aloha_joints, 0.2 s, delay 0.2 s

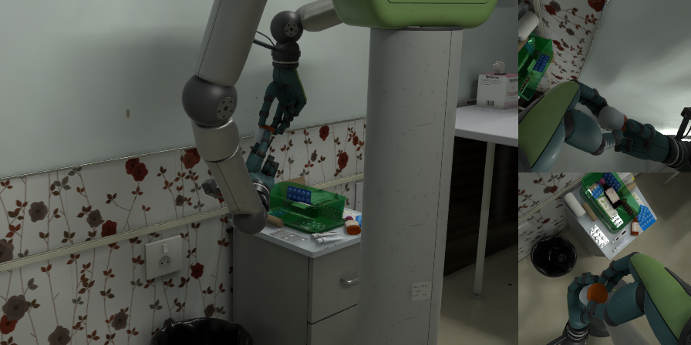R joints 72 3 -107 84 69 -71 138, 422 117 322, -34 46 -82, 55 -61 -57, 26, tips 23 24 125, 23 68 125, 6 64 124, -10 43 56, -22 42 51. L joints 8 20 -63 48 40 79 142, 416 127 294, 31 -48 82, -93 3 37, 29, tips 24 -22 124, 21 -70 126, 5 -61 125, -10 -43 56, -22 -42 51. Camera -1028 581 607, 93 -28 -25, -29 -96 1
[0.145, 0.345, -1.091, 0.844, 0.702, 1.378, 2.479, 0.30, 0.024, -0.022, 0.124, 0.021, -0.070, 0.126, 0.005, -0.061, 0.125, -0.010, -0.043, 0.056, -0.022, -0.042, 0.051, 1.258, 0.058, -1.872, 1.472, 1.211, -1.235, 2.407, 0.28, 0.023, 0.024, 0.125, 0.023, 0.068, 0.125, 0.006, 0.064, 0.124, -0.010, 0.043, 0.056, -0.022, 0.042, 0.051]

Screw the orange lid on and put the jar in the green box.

[0.144, 0.345, -1.088, 0.846, 0.704, 1.379, 2.473, 0.55, 0.017, -0.013, 0.124, 0.024, -0.085, 0.125, 0.006, -0.080, 0.125, -0.010, -0.040, 0.062, -0.021, -0.039, 0.056, 1.258, 0.057, -1.873, 1.466, 1.213, -1.238, 2.407, 0.12, 0.020, 0.056, 0.113, 0.021, 0.051, 0.120, 0.006, 0.054, 0.119, -0.010, 0.042, 0.056, -0.022, 0.042, 0.051]
